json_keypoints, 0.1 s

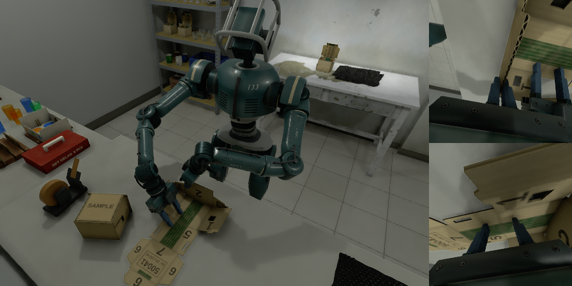R 585 -49 18, 3 46 -89, -100 7 0, 50. L 469 -57 78, -3 -38 -93, 100 -8 0, 6. Base. Camera 1003 312 782, -71 -34 -62, -43 90 0
{"right": {"points": [581.3, -104.2, 124.8, 620.3, -51.7, 18.3, 550.4, -47.1, 18.0]}, "left": {"points": [473.3, -11.3, 189.2, 482.3, -57.6, 78.1, 456.6, -55.5, 78.2]}, "base": [0.0, 0.0, 0.000]}

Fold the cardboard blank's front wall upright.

{"right": {"points": [580.7, -103.6, 120.5, 619.5, -51.6, 13.6, 549.4, -47.1, 13.4]}, "left": {"points": [469.3, -10.3, 184.2, 475.4, -56.4, 73.1, 455.4, -54.8, 73.2]}, "base": [-0.1, -0.1, 0.000]}
